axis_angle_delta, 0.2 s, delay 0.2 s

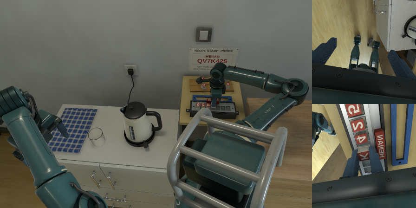R 194 -534 90, 0 0 -100, 36 -93 0, 22. L 506 127 400, 0 0 -100, 0 -100 0, 110. Base. Camera 36 242 934, 37 -56 -74, -88 -48 -8

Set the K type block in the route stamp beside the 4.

right position: 0.0 0.0 -1.8; gripper: 0.0
left position: 0.0 0.0 0.0
base: 0.0 0.0 0.0
